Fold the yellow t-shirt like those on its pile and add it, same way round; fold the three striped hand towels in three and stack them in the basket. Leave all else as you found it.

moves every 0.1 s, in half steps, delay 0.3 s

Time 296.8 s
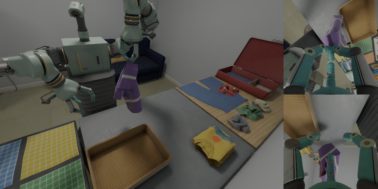C537 R439601355536591523493479597070t500457647i538522647m463522647e349560347 L491555388500600500553500415000t500510643i505498641m493497643e511520451

hold
hold
hold
hold
hold
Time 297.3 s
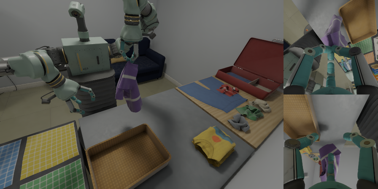C537 R439601355536591523493479597070t500457647i538522647m463522647e349560347 L491555388500600500553500415000t500510643i505498641m493497643e511520451

hold
hold
hold
hold
hold
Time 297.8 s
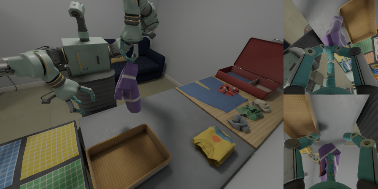C537 R439601355536591523493479597070t500457647i538522647m463522647e349560347 L491555388500600500553500415000t500510643i505498641m493497643e511520451

hold
hold
hold
hold
hold
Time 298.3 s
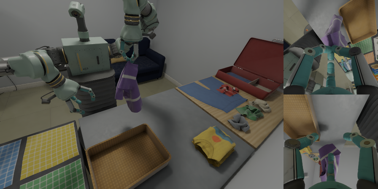C537 R439601355536591523493479597070t500457647i538522647m463522647e349560347 L491555388500600500553500415000t500510643i505498641m493497643e511520451

hold
hold
hold
hold
hold
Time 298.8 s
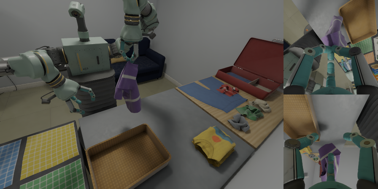C537 R439601355536591523493479597070t500457647i538522647m463522647e349560347 L491555388500600500553500415000t500510643i505498641m493497643e511520451

hold
hold
hold
hold
hold
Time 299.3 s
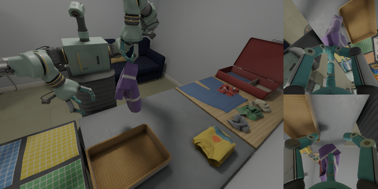C537 R439601355536591523493479597070t500457647i538522647m463522647e349560347 L491555388500600500553500415000t500510643i505498641m493497643e511520451

hold
hold
hold
hold
hold
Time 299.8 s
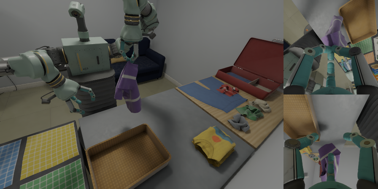C537 R439601355536591523493479597070t500457647i538522647m463522647e349560347 L491555388500600500553500415000t500510643i505498641m493497643e511520451

hold
hold
hold
hold
hold
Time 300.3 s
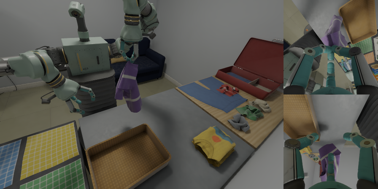C537 R439601355536591523493479597070t500457647i538522647m463522647e349560347 L491555388500600500553500415000t500510643i505498641m493497643e511520451

hold
hold
hold
hold
hold
hold
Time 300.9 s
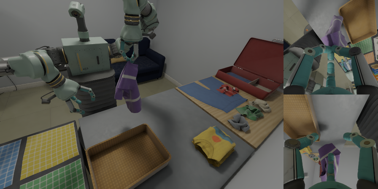C537 R439601355536591523493479597070t500457647i538522647m463522647e349560347 L491555388500600500553500415000t500510643i505498641m493497643e511520451

hold
hold
hold
hold
hold
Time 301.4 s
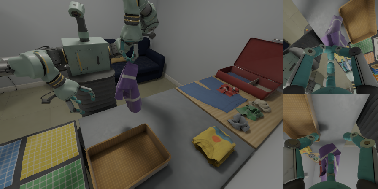C537 R439601355536591523493479597070t500457647i538522647m463522647e349560347 L491555388500600500553500415000t500510643i505498641m493497643e511520451

hold
hold
hold
hold
hold
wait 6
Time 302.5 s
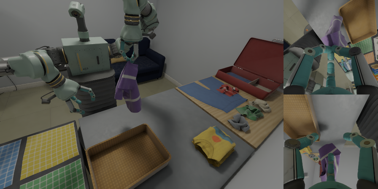C537 R439601355536591523493479597070t500457647i538522647m463522647e349560347 L491555388500600500553500415000t500510643i505498641m493497643e511520451

R502498504500500497500
R508500509499494492500
R514502515499490483500
R520504520500484476500
R523504523498482472500
R524504524500482470500
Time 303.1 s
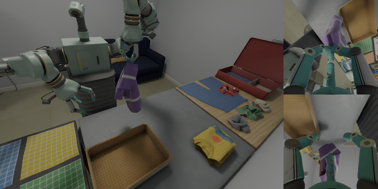C537 R440601356537590523491479597070t500457647i538522647m463522647e348560347 L491555388500600500553500415000t500510643i505498641m493497643e511520451

R526506525500482470500
R526506525500482470500
R526506525500480470500
R524504524500480470500
R524504524500480470500
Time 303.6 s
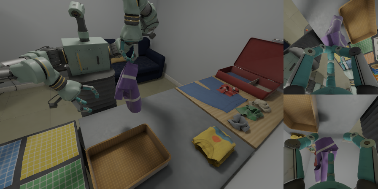C537 R444603360550582528477482596070t500457647i538522647m463522647e346566346 L491555388500600500553500415000t500510643i505498641m493497643e511520451

R525504523498482472500
R527504524498482472500
R527506524500482470500
R527506524498482469500
R526506525498482469500
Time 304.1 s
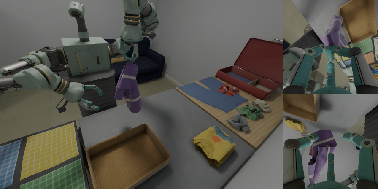C537 R449604364561572534462489592070t500457647i538522647m463522647e345574346 L491555388500600500553500415000t500510643i505498641m493497643e511520451

R525504523498482472500
R518502519500486479500
hold
hold
hold
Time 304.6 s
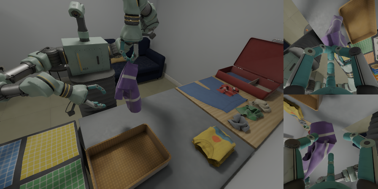C537 R455605368569560541450498586070t500457647i538522647m463522647e345583345 L491555388500600500553500415000t500510643i505498641m493497643e511520451

R500498503
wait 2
R510492498499490501500t500509500i492496500m507495500
R521486492499478501500t500513500i489494500m510494500
R530478487499468501500t500513500i489494500m510494500
R536474486500464500500t500506500i495497500m505497500
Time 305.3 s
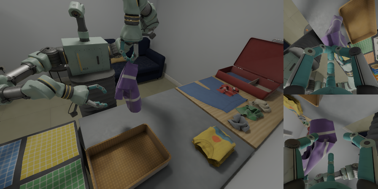C537 R456605369570557543447500585070t500457647i538522647m463522647e346585346 L491555388500600500553500415000t500510643i505498641m493497643e511520451

R536472486499462499500t500504500i495497500m505497500
R535472488499462499500t500504499i495497499m505497499
R535474488499462499500t500511496i487493495m512493495
R535474488500462500500t500500499i499499500m501499500
R535474488500462500500t500497501
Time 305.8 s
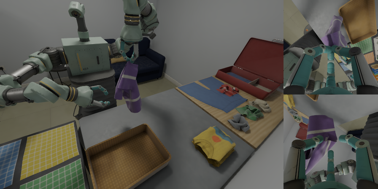C537 R460602367561557555433500574045t500471647i527516647m473516647e357583344 L491555388500600500553500415000t500510643i505498641m493497643e511520451

R535474488500462500500
R535472488500462500500
R536474489499462499500
R536474489499462499500
R533474489499464499500
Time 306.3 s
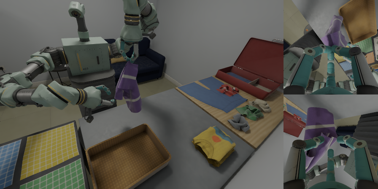C537 R467598364545557568417500555038t500473646i523513647m477513646e374578345 L491555388500600500553500415000t500510643i505498641m493497643e511520451

R524478494500474500500
hold
hold
hold
hold
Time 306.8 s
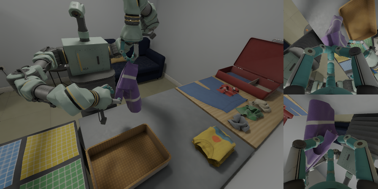C537 R473593361528557577406500534039t500472647i524514647m476514647e396569351 L491555388500600500553500415000t500510643i505498641m493497643e511520451

hold
hold
hold
hold
hold
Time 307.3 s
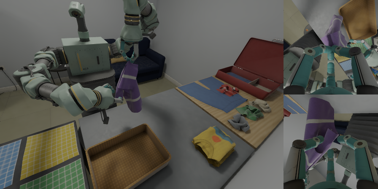C537 R474592361526557578405500531040t500472647i524514647m476514647e398568352 L491555388500600500553500415000t500510643i505498641m493497643e511520451

R495498506
hold
hold
R495498506
hold
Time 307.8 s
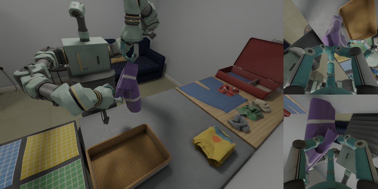C537 R474592361526557578405500531040t500472647i524514647m476514647e398568352 L491555388500600500553500415000t500510643i505498641m493497643e511520451

hold
R496498504
hold
hold
hold
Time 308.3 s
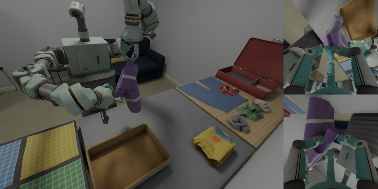C537 R473593361526557578405500531040t500472647i524514647m476514647e398568352 L491555388500600500553500415000t500510643i505498641m493497643e511520451

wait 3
R496500510499498499500 L499498501500508500500
R497500516 L497498503500514500500
R497500519499496499500 L497498503499522501500
R496500520500496500500 L497496503499524501500e502508491
R497500521 L497496503499526501500
R497502521500496500500 L497498503500526500500
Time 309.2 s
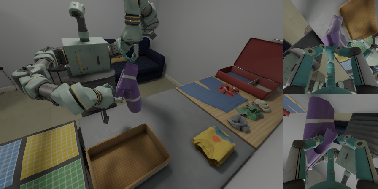C537 R473593362525558578405500531040t500472647i524514647m476514647e397568352 L491555388500600500550500414000t500510643i505498641m493497643e511520451

R497502521 L499498501500526500500
R497502521500496500500 L497498503500526500500
R497502521500496500500 L496498502500526500500
R496502523 L496496502499524499500
R496502523500496500500 L497498503499524499500
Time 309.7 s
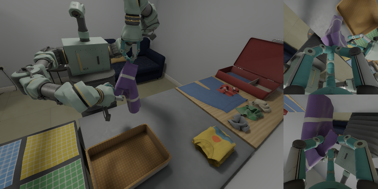C537 R473593366523558578404501528040t500472647i524514647m476514647e397569351 L491555388500600500534500406000t500510643i505498641m493497643e511520451

R497500521500496500500 L499496501499524499500
R497500521500496500500 L497498503500526500500
R497500521500496500500 L497498503500526500500
R497502521500496500500 L497498503500526500500
R497502521500496500500 L497498503500526500500
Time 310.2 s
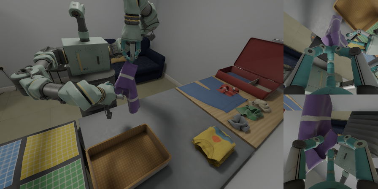C537 R473594369521558579403500526040t500472647i524514647m476514647e396570351 L491555388500600500518500402000t500510643i505498641m493497643e511520452

R497500521500496500500 L497496503500526500500
R498500520 L497496503500524500500
R497500516 L497496503500518500500
hold
L499498501
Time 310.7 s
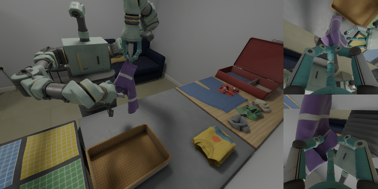C537 R473595372519558580403500523040t500472647i524514647m476514647e396571351 L491555388500600500501500400000t500510643i505498641m493496643e511519452

hold
hold
hold
hold
hold
hold
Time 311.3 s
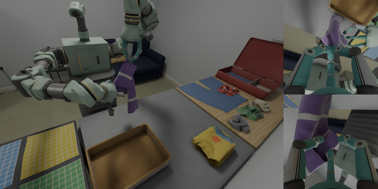C537 R473595374519558580403500523040t500472647i524514647m476514647e396571351 L491555388500600500495500400000t500510643i505498641m493496643e511519452

hold
L496498502
R499496501
hold
hold
R497498503
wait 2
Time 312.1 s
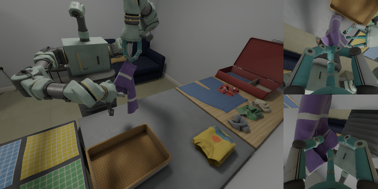C537 R473595373519558580403500523040t500472647i524514647m476514647e396571351 L491555388500600500495500400000t500510643i505498641m493496643e511519452

R487498502501510499500t500493500i506504500m494504500
R477498501501522499500
R467496501503534497500
R462496501503538497500 L495496503
R460494500504540498500
R462494501504540498500
R465494501504540498500
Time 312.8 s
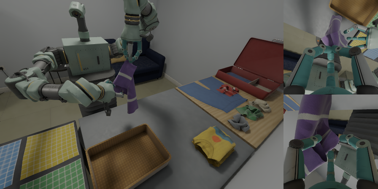C537 R471595373525557578405500531052t500465647i529517647m471517647e389573348 L491555388500600500495500400000t500510643i505498641m493496643e511519452

R466496502504540498500
R465496501504540498500
R465496504504540498500e415516497
R472496513503538497500e421510499
R480498525503538497500
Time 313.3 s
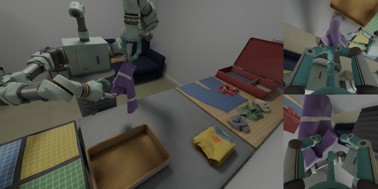C537 R465594373546555570416501554054t500465647i530518647m470517647e371579344 L491555388500600500495500400000t500510643i505498641m493496643e511519452

R488500535504538496500
R492500539504538496500 L500498503
R494500540502538494500
R493500542501538496500
R493500542503538497500
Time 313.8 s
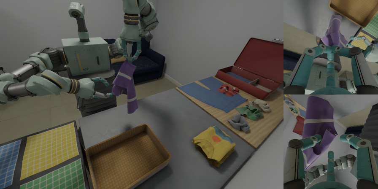C537 R461595374563553557433501574054t500465647i530518647m470518647e356581344 L490555388500600500495500400000t500510643i505498641m493496643e510519452

R493500542503538497500
R494500543504538496500
R494500543504538496500
R494500543504538496500
R494498540504538496500
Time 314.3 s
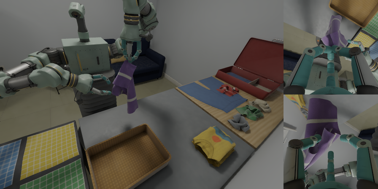C537 R460595381577551540453501589054t500465647i530518647m470518647e347580345 L491555388500600500495500400000t500510643i505498641m493496643e510519452

R496498531503528497500
hold
hold
hold
hold
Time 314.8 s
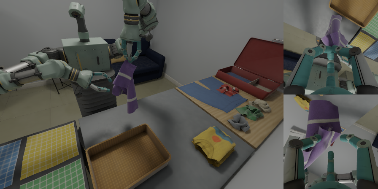C537 R459596388585548521476500597054t500465647i530518647m470518647e347577345 L491555388500600500495500400000t500510643i505498641m493496643e510519452

hold
hold
hold
R502496504
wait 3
R500498503
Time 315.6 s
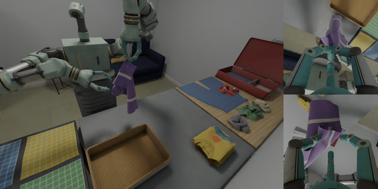C537 R459595388586547519479500598054t500465647i530518647m470518647e347577345 L491555388500600500495500400000t500510643i505498641m493496643e510519452

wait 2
R509502502
R519508503
R527512503
R531512501
R531512501499502499500
R531512501
R530512502
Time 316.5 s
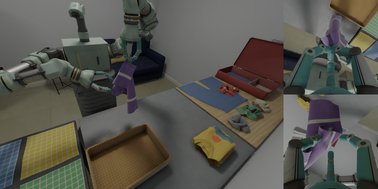C537 R461596388586547519479500598054t500465647i530518647m470518647e350578345 L490555388500600500495500400000t500510643i505498641m493496643e510519452

R530512502
R530512502501500499500
R528512501
R523508501
hold
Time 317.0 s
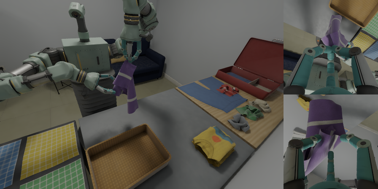C537 R467599388586547518479501598054t500465647i530518647m470518647e356581344 L491555388500600500495500400000t500510643i505498641m493496643e510519452

hold
hold
hold
hold
hold
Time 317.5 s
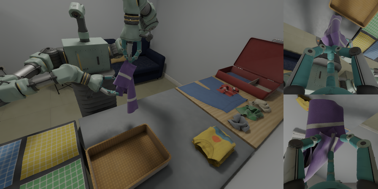C537 R471601388587546518479500598054t500465647i530518647m470518647e360583344 L491555388500600500495500400000t500510643i505498641m493496643e510519452

Rt500505500i496497500m504498500
Rt500506500i495497500m504497500
Rm504497500
Rt500506500i495497500m504497500
Rt500506500i495497500m504498500
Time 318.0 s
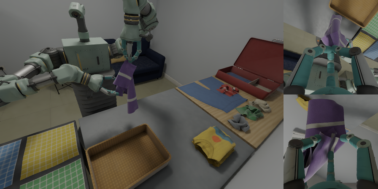C537 R471601388587546518479500598052t500466647i530517647m470517647e360583344 L491555388500600500495500400000t500510643i505498641m493496643e510519452

Rt500506500i495497500m504498500
Rt500506500i495497500m504498500
Rt500506500i495497500m504498500
Rt500506500i495497500m504498500
Rt500506500i495497500m504497500
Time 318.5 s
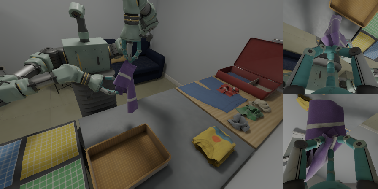C537 R471601388587546518479500598035t500475647i522513647m477513647e360583344 L491555388500600500495500400000t500510643i505498641m493496643e510519452

Rt500506500i495497500m504497500
Rt500506500i495497500m504497500
Rt500506500i495497500m505498500
Rt500506500i495497500m505498500
Rt500506500i495497500m505498500
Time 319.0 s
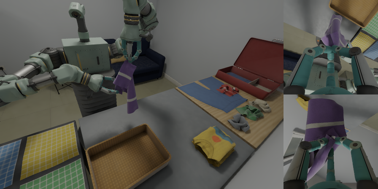C537 R471601388587546518479500598020t500484647i515509647m482510647e360583344 L491555388500600500495500400000t500510643i505498641m493496643e510519452

Rt500506500i494497500m505497500
Rt500506499i494496499m505497500
Rt500507499i493495499m505497500
Rt500505498i496496498m506497499
Rt500503498i497496498m507496499
